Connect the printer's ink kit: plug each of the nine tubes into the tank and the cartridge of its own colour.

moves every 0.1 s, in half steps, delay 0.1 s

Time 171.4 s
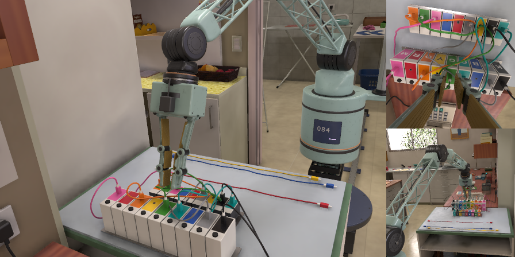C522 R481605429483594469588500452020e572482536

R502446566522486503500
R495472561530480505500
R490494555535478507500
R492502556535478509500
R488506555535478509500
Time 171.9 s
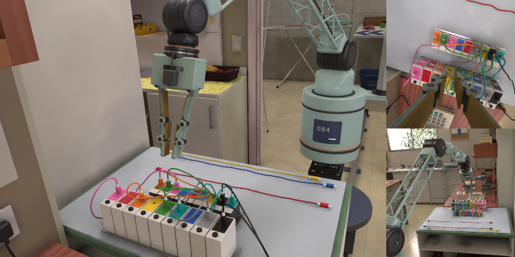C522 R481591446481597484593512466020e576474540

R489510553535478509500
R487514550535478509500
R487516550534478511500
R487516552534478511500
R489518553536478511500
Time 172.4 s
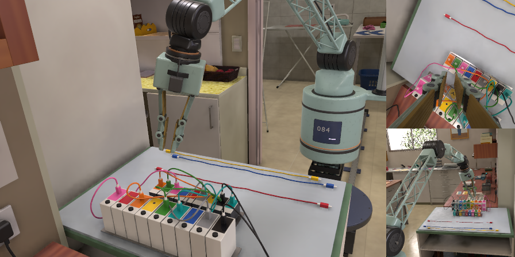C522 R478592460474596506596526491020e577477537

R487516552536478511500
R487516552535478509500
R487514552535478509500
R487516550534478511500
R488518549534478511500
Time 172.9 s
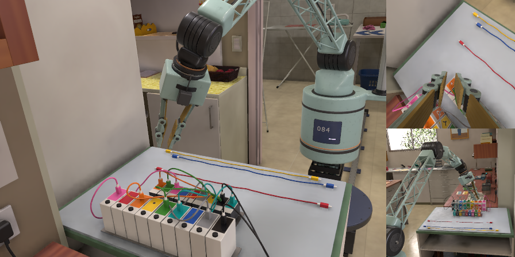C522 R475596473463589527593532520020e579479534

R487520550534478511500
R487522550534478511500
R490524547534478511500
R491528545534478511500
R489532543534478511500
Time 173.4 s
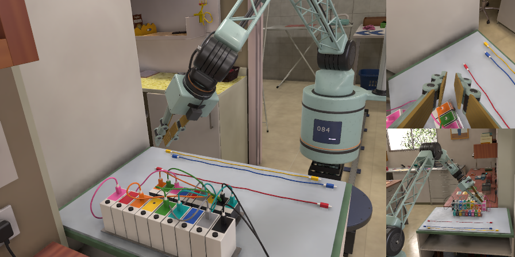C522 R472601485450577540584531544020e581480531

R490534541533476510500
R490538539533478510500
R490538539533478510500
R489542534533478510500
R492542533533478510500
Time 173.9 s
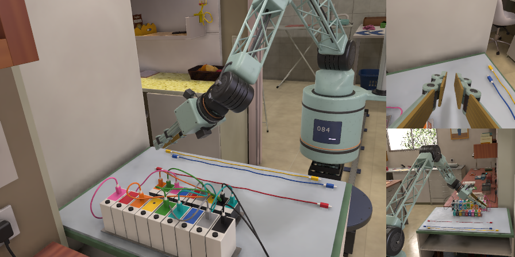C522 R469610497434558548568520570020e581484526

R495546530533478508500
R494546532531480510500
R492548531527482509500
R492552531519486505500
R494552532512492503500
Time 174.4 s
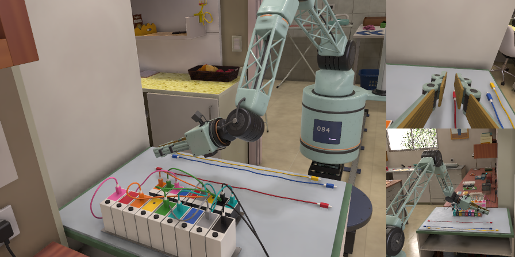C522 R467621505420539546552504585020e578494521

R493544527
R495536521502500500500
R497518514
R499506504
hold
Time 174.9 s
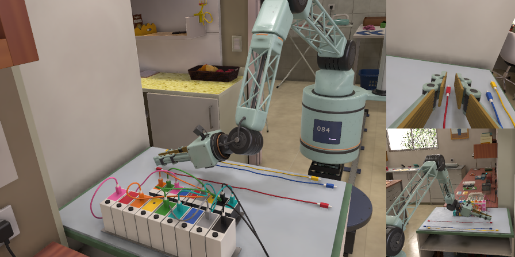C522 R466632511418534545548500588020e574501520

hold
R500512500
R500524500
R500530498
R500526498
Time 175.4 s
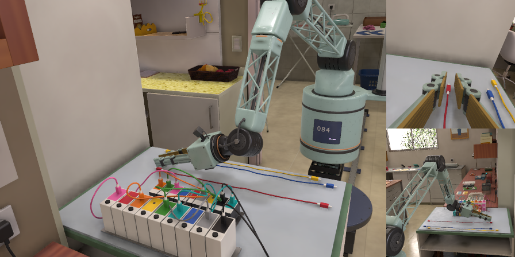C522 R466634511418535546549500587020e573503519

R500522500
R500518502
R500510500500500500500
hold
hold
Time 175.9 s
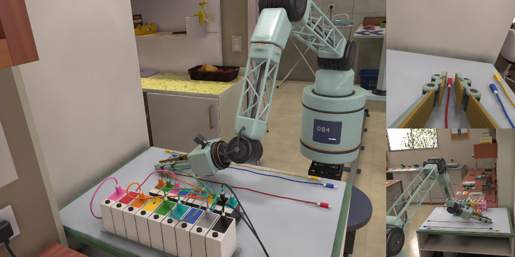C522 R465639511418535546549500587020e572508518

hold
R500500500500500500480
hold
hold
hold
hold
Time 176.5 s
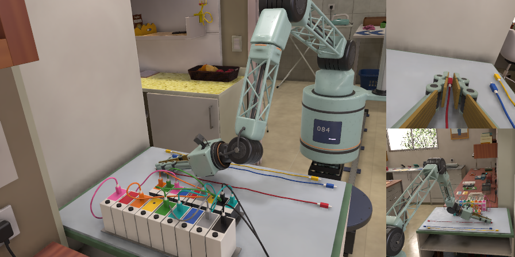C522 R466639511418535546549500587011e572508518

hold
R500498500
R500482500
R500462500
R500440500496504499500
R500428500490508498500
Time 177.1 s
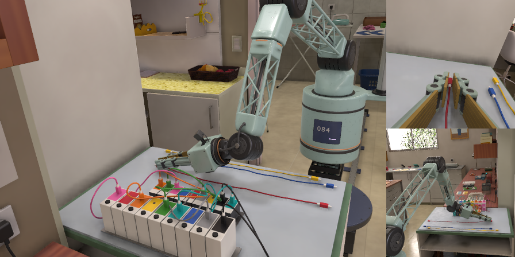C522 R466634511418535546549500587010e573505519

R500428500481516493500
R500434498473520491500
R503442495469522490500
R507446489469522490500
R508450484469524490500
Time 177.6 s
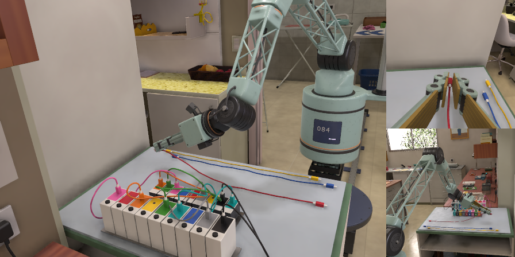C522 R466617510428549549562514577010e577488527

R509454480469524490500
R513458472469522492500
R516462467467522492500
R520468462467522492500
R520474462469522490500
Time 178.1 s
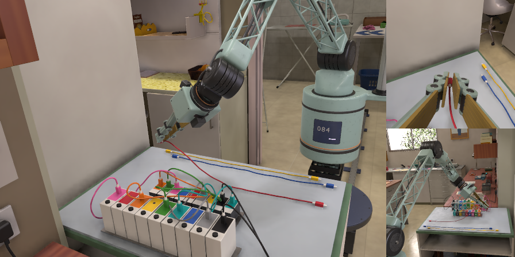C522 R470606503442567546578528557010e580477534

R521478458469522490500
R522482454467522490500
R524484454467522490500
R526488455467522490500
R524488452467522490500
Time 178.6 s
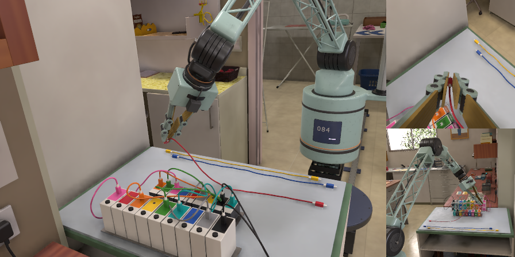C522 R476600492457583535589533531010e581472538

R524488452467522490500
R524488452467522490500
R524488454467522490500
R524486454467522492500
R523488456467520490500
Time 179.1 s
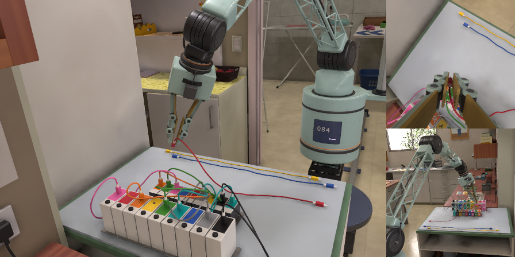C522 R483597479469593518595531503010e581469541

R525488457466522489500
R524488454466522489500
R524490452466522489500
R524496452467522490500
R524506454467522490500
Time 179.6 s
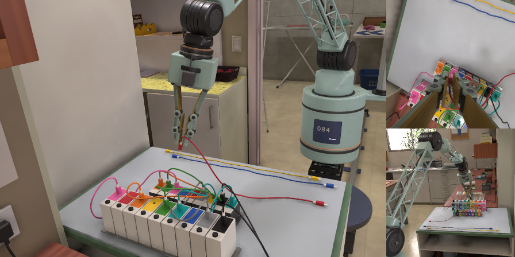C522 R489593467478597496595520476010e583464547

R526514455465522491500
R522532462465520491500
R518548469467520490500
R511572480475516492500
R507590489485510494500
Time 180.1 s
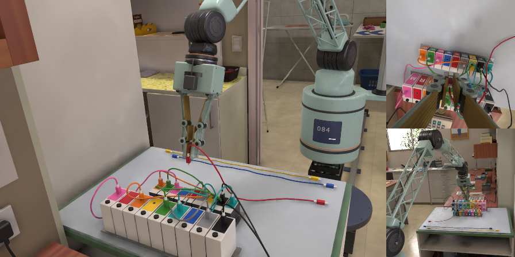C522 R494599457482595475589505456010e583461550

R505592497492504498500
R501578502
R501558502
R501544502
R501524502
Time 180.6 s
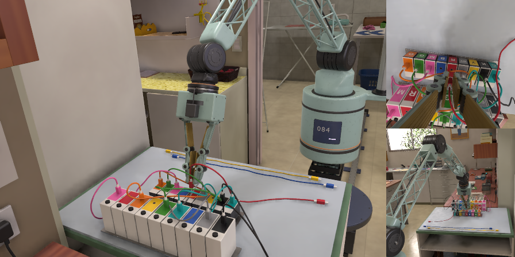C522 R495620455483594469587500451010e577468547

hold
R500500500
hold
R502502500
R507502512498500500500
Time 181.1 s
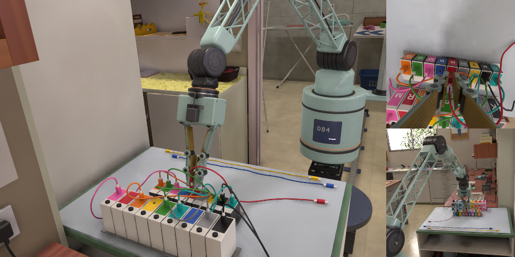C522 R495622455483594469587500451010e576470546

R513504522
R516502529
R515502524
R508500510
R496498493500500498500
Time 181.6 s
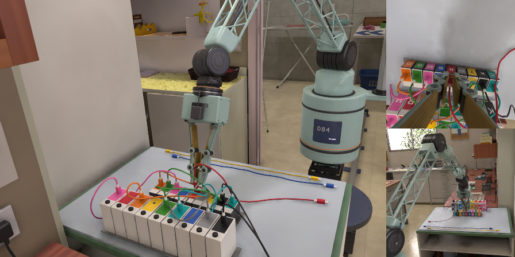C522 R498622460483593468587500451010e577466549

R492500484
R490500483
R494502490
R497504497
R500508500
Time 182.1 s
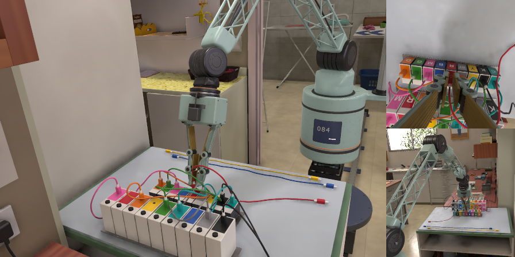C522 R497622457484594469587499451010e576468547

R500512500
R500518500
R500524500502500499500
R500530498
R499534498
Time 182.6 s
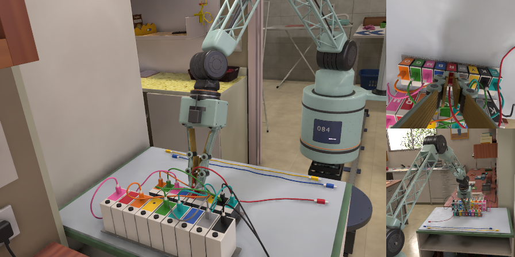C522 R496625457483593468587499452010e576469547

R499530498502500499500
R499532498
R500516498
R500502498502500499500
R500498500
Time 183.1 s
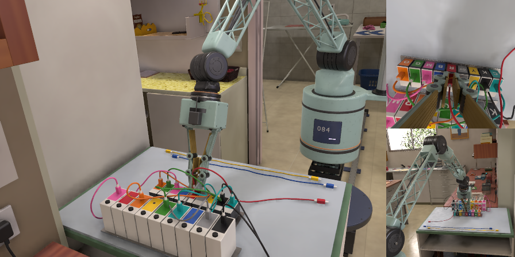C522 R496625457483593468587499452010e575470546

R500498500500500500500
hold
hold
R500498500502500500510
R500498500500500500506
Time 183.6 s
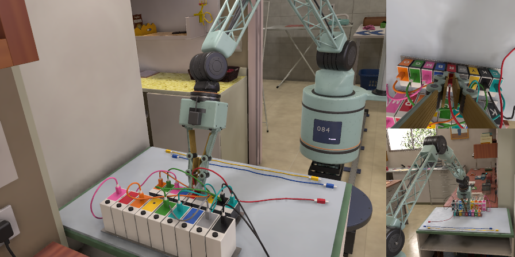C522 R496625457483594469587499451010e575470546

hold
hold
hold
hold
R501492502
R504476507
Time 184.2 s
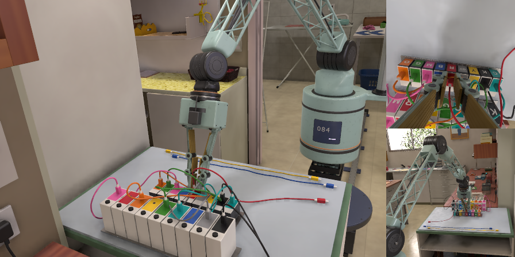C522 R496625457483593468587499451016e575470546

R509454515
R511438521
R514422526500500498500
R517408531501502494500
R523408531506508485500
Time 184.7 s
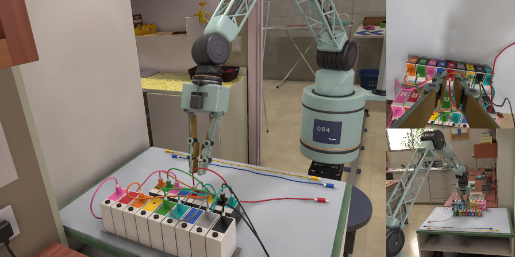C522 R499612462483593468587499451016e581461552

R529422526510514476500
R533440515514518470500
R541454508515520467500
R551468502515520467500
R558484498513520466500
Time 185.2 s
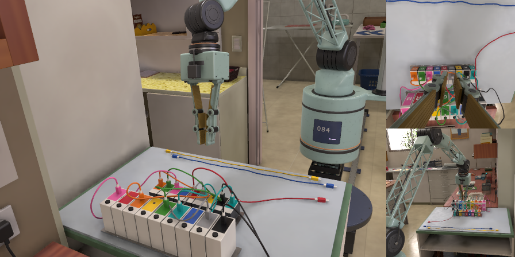C522 R507593468498597476579487440016e585454558

R562494493513520466500
R563504489513520466500
R564510485513520466500
R562516484513520466500
R562518484511520464500
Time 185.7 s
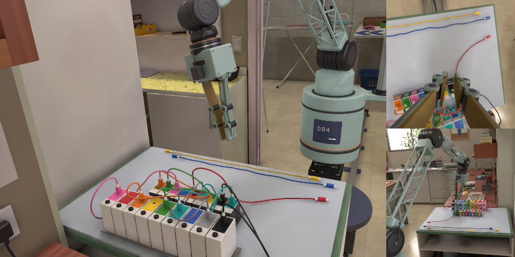C522 R522591466520597485561476424016e582460553

R560518484511520466500
R560518484511520466500
R562516484511520466500
R560518484511520466500
R562518484511520466500
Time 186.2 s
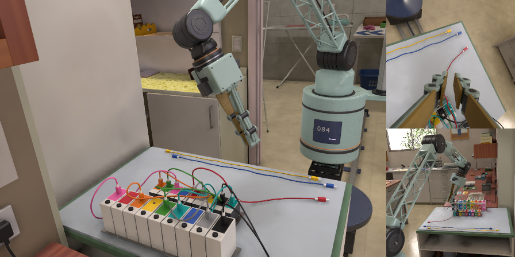C522 R538595462544589489538471412016e577469546

R560520484511520466500
R559522486511520466500
R557526485511520466500
R555530485511522466500
R553534484511522466500
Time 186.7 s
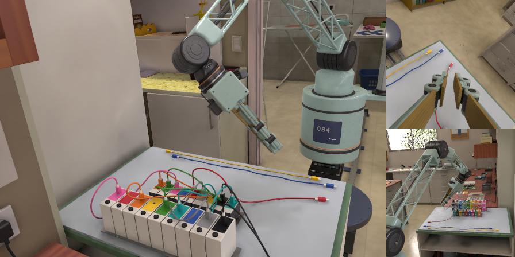C522 R553600459565575488513473404016e572478541

R551536486511522466500
R548540487511520466500
R544542488511520466500
R542546490511522466500
R539550491510522467500
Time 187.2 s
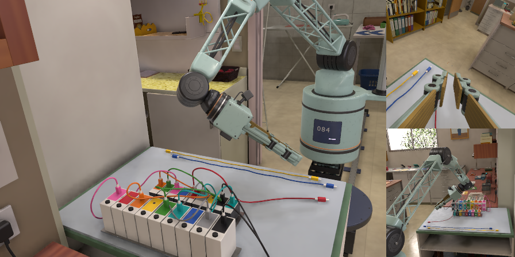C522 R566609455581556481488484402016e565490536

R537552491510520469500
R538558489509520471500
R535558490508516477500
R535558492503510486500
R531550493501504494500
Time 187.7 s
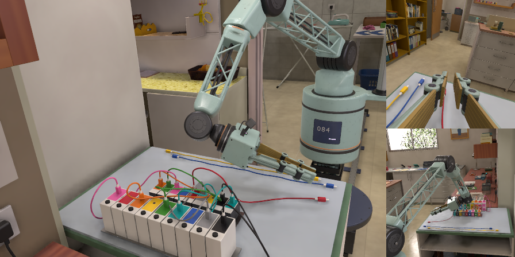C522 R576623453589536471469498405016e559505532

R524538494
R513524497
R507510498
hold
hold
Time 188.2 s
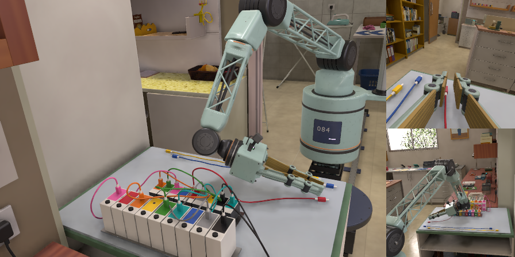C522 R581632452589534469468500405016e558510528

hold
R500500500500500500504
hold
hold
hold
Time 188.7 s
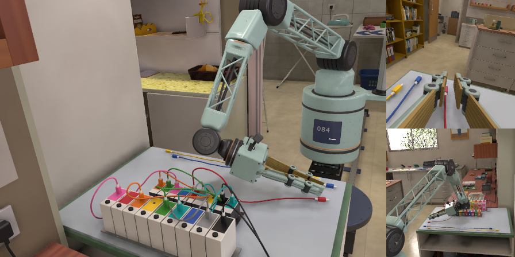C522 R582632451589534469468500405020e559510528

R500494500500498500500
R501482502500496500500
R503470505500490502500
R505464505500486502500
R505480505502486500500
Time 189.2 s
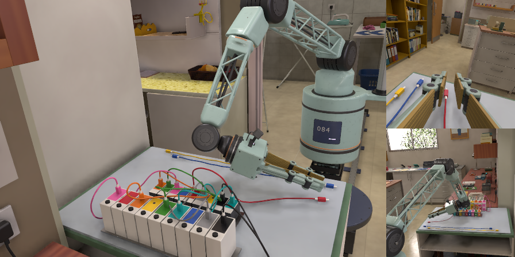C522 R582627452590535473472499404020e560508528

R503512505502488499500
R501534502
R502536500
R502520500498500500500
R500510500
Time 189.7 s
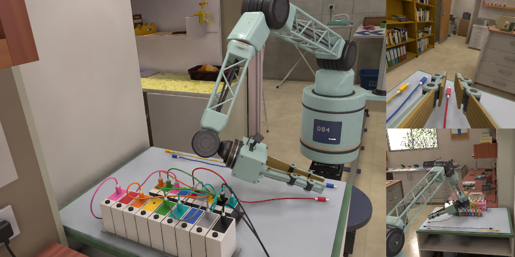C522 R583631453592534480479500402020e560513525

hold
hold
R500512500500502500500
R500524500500504500500
R498530501500506500500
R500526502
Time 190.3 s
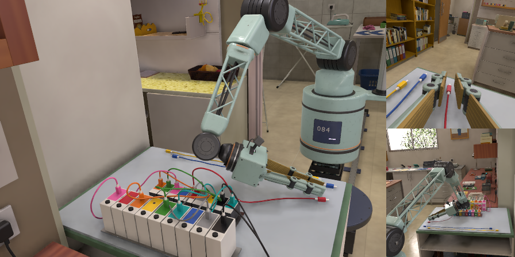C522 R583633453591535479478500402020e559515525

R500522500
R500518498
R500510500
hold
hold
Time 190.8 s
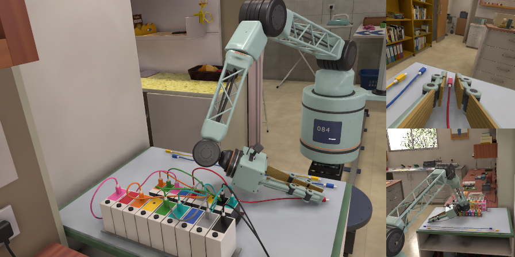C522 R582639453591534477476500403020e558518525

hold
R500500500500502500480
hold
R500500500500500500500
hold
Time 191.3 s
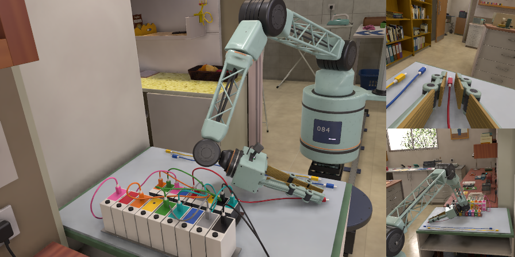C522 R582639453591534476475500403020e558518525

hold
hold
R500490500
R500474500
R500452500
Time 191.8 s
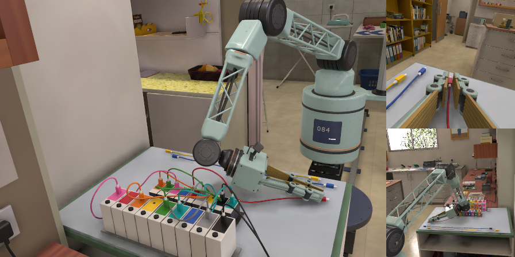C522 R582639453591534477475500403010e558518525

R500432500500498502500
R496414499496494507500
R492402500494488517500
R480402499490482522500
R464412497489478528500
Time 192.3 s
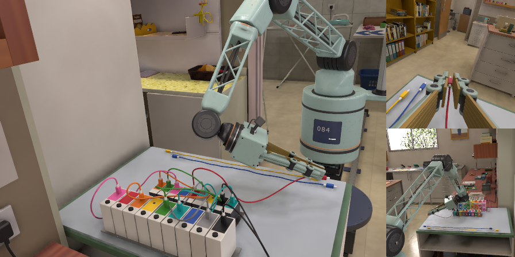C522 R581617453589541479480494402010e563501529

R442432494489478528500
R427450494489480528500
R416466491487480528500
R409476492486480530500
R407486491486480532500
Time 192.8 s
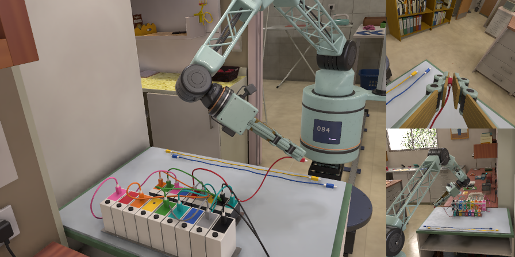C522 R566603452579560489500482402010e569490533

R407488493486480532500
R405486491486480532500
R405486491486480532500
R405488491486480532500
R405488493485482533500
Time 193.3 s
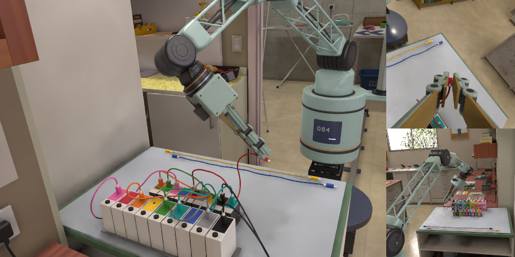C522 R539598449560579494527473408010e567492533

R405486493487482534500
R405484491487480534500
R406486489485480533500
R407488491485480533500
R405486491485480533500
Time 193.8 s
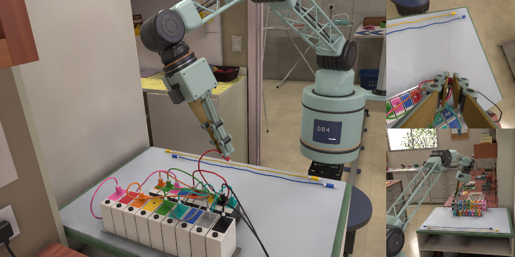C522 R514593447538592493551473418010e565493534

R405486491485480533500
R403486490485482535500
R405486491485482535500
R403486490485480535500
R403486490485480533500
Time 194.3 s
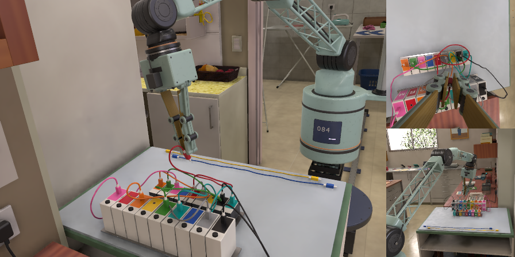C522 R490588445514598486571480433010e564491537

R403486490485482535500
R403486490485482535500
R401496492485482533500
R397516491486484530500
R411546492490488524500
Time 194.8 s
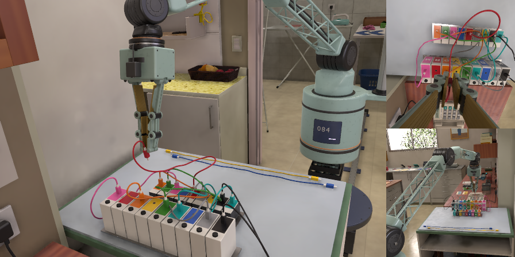C522 R465585442491596475585494448010e561490540

R438572493492494516500
R464584495496498509500
R484582498
R498568501
R501556502
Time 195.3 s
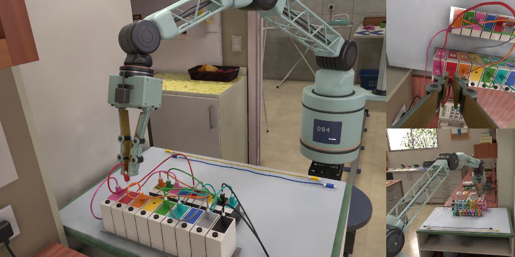C522 R453602441484594470588500452010e555498540

R501536502
R500516500
R502504500
hold
hold
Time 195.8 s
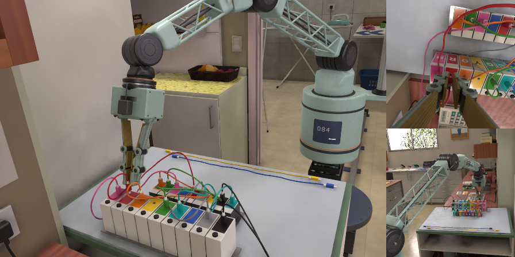C522 R453608441484594470588500452010e555500540

hold
R500506500498500501500
R500514502
R500516502498500501500
R500516500
R500518498
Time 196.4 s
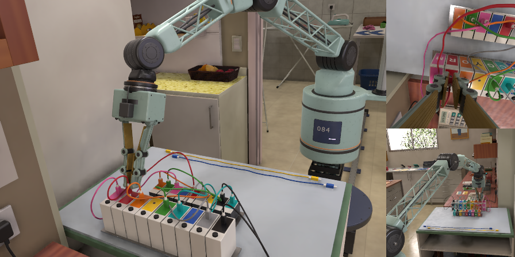C522 R453610441483594469588500452010e555499540

R500524498502500499500
R500532498
R499538498505500497500
R499538498
hold
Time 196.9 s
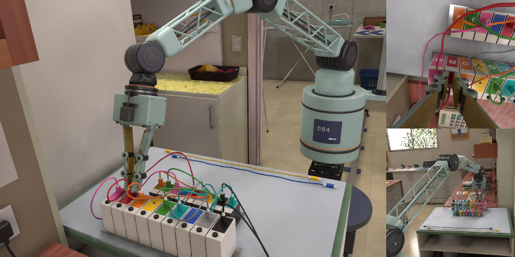C522 R453613441483594469588500452010e554501540

R500516500502500499500
R500500500502500500500
R500496500
hold
hold
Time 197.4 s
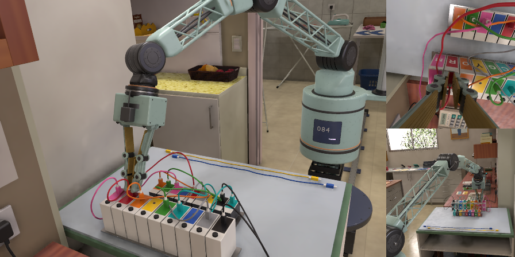C522 R453613441482593469588500452010e555500539

R500496500498500500500
hold
hold
R500496500500500502510
hold
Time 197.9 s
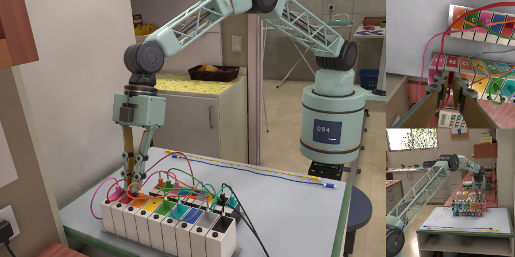C522 R453613441483594469588500452010e554501539

hold
hold
hold
hold
R501500502
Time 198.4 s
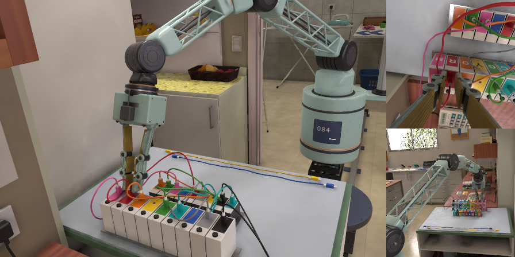C522 R453612441483593469588500452020e555500540

R502484507
R507464512
R511442521
R515430531
R521422548506496500500
